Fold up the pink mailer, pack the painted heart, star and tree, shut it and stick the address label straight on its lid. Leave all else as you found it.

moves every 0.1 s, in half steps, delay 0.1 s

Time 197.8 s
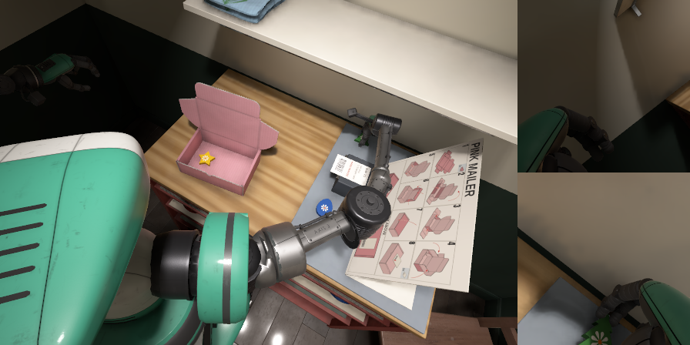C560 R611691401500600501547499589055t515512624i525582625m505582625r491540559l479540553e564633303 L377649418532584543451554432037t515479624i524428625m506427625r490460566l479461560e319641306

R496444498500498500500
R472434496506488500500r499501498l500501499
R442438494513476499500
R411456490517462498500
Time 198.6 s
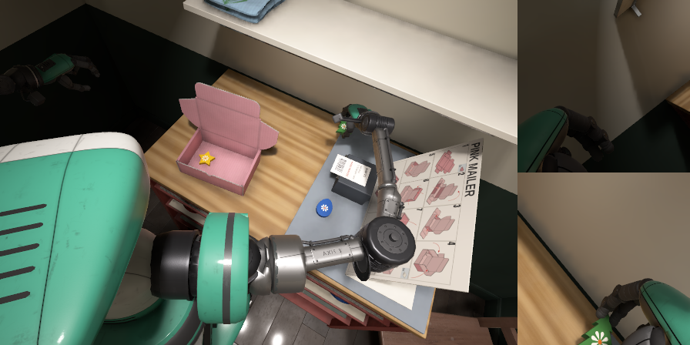C560 R579675399497598521503479598055t515512624i525582625m505582625r490543556l478542551e569629282 L377649418532584543451554432037t515479624i524428625m506427625r490460566l479461560e319641306

R373480491520450501500
R374478492518454502500
R374474492518456502500
R376474491518458502500
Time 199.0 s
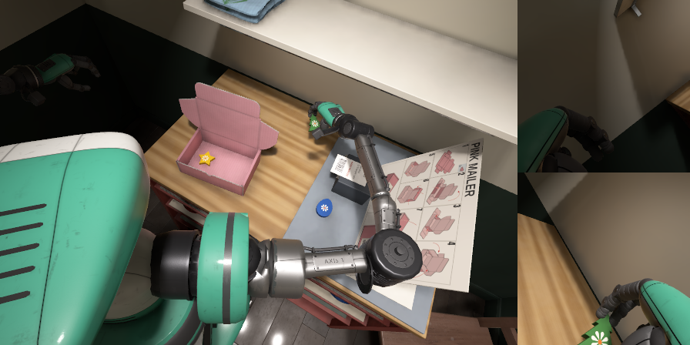C560 R552670398488594532471466589055t515512624i525582625m505582625r490543556l478542551e570628278 L377649418532584543451554432037t515479624i524428625m506427625r490460566l479461560e319641306

R386476492516460502500
R427486495510474502500
R472496499
hold
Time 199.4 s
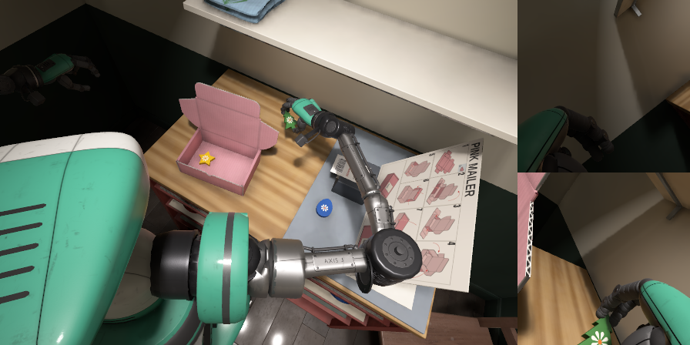C560 R536666397481591536455459579055t515512624i525582625m505582625r490543556l478542551e570629279 L377649418532584543451554432037t515479624i524428625m506427625r490460566l479461560e319641306

hold
hold
hold
B498501497
B494505486
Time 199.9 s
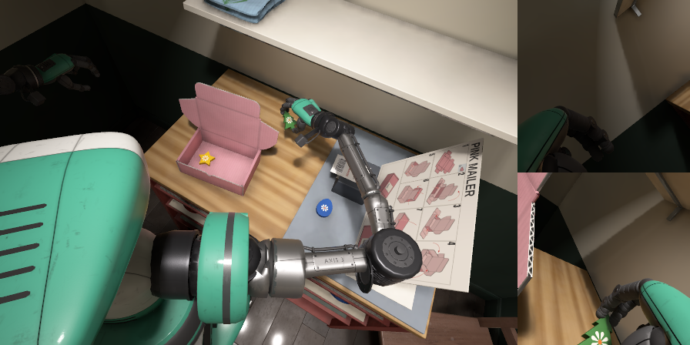C560 R536667397480591536455459579055t515512624i525582625m505582625r490543556l478542551e570629278 L377649418532584543451554432037t515479624i524428625m506427625r490460566l479461560e319641306

B487512471
B480518456
B475523444
B471527435
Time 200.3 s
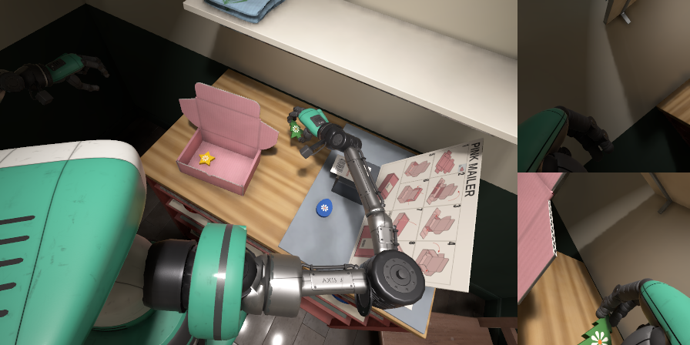C560 R544667381484591538463459583055t515512624i525582625m505582625r490543556l478542551e563629255 L387649418536584540444554437037t515479624i524428625m506427625r490460566l479461560e318641313

B469529430
B468530427
B469529428
B471527433
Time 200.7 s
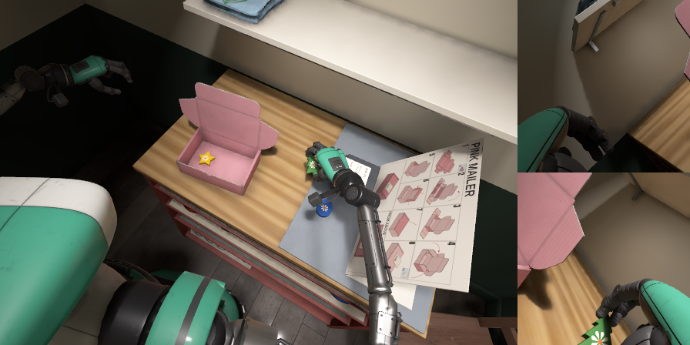C560 R553667344492591541482459589055t515512624i525582625m505582625r490543556l478542551e546629217 L408649413544584532432554450037t515479624i524428625m506427625r490460566l479461560e319641325

B475524442
B480519453
B485513466
B492507482
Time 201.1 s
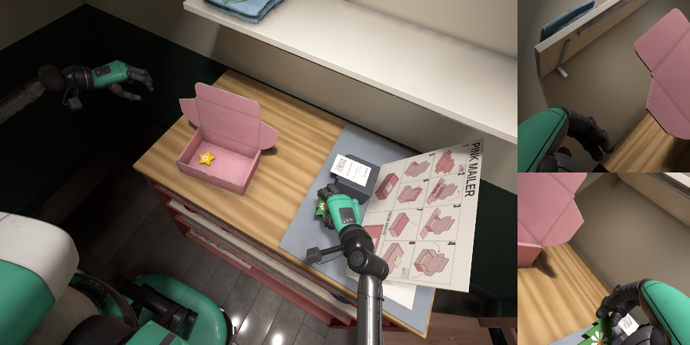C560 R554666315499591541496459591055t515512624i525582625m505582625r490543556l478542551e530629193 L422648406548584524425554462037t515479624i524428625m506427625r490460566l479461560e320641333

R504502502
hold
hold
hold
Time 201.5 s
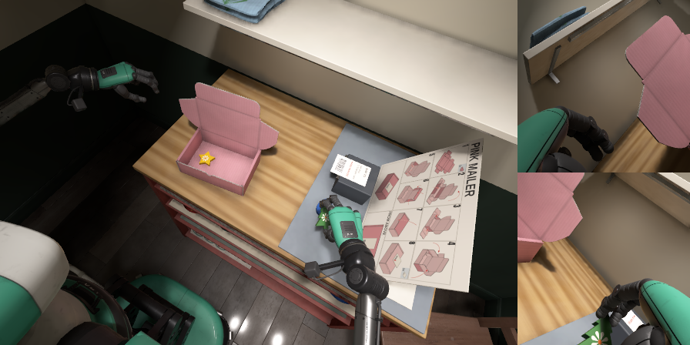C560 R555667312500591541498459591055t515512624i525582625m505582625r490543556l478542551e529629192 L424649406548584523424554463037t515479624i524428625m506427625r490460566l479461560e321641333

hold
hold
hold
hold
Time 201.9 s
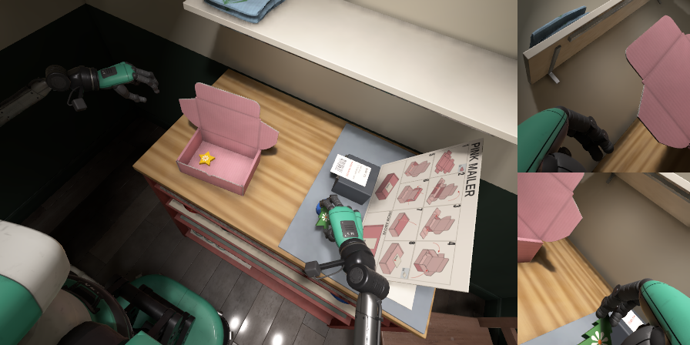C560 R555666312500591541498459591055t515512624i525582625m505582625r490543556l478542551e528629192 L424649406549584523424554463037t515479624i524428625m506427625r490460566l479461560e320641333

R461502531493506501500
R420504564486514502500t499511499i498494500m502494500
R400502580484516504500
R400502580486516502500
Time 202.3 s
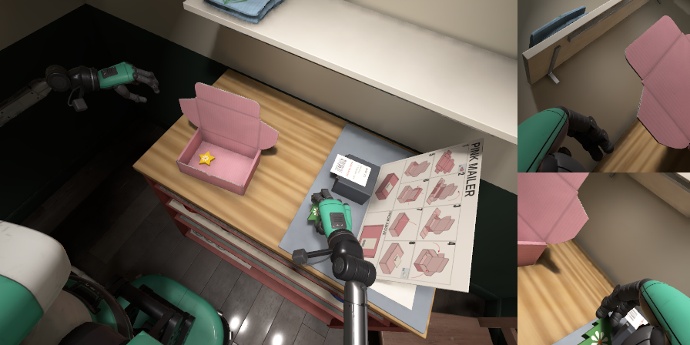C560 R544667320501594535504465594055t514512624i525582625m506582625r490543556l478542551e532630200 L424649406549584523424554463037t515479624i524428625m506427625r490460566l479461560e320641333

R403502578486518502500
R406502578486518502500e518508607
R406502578484518504500t502511499e512504615
R403504578484516504500
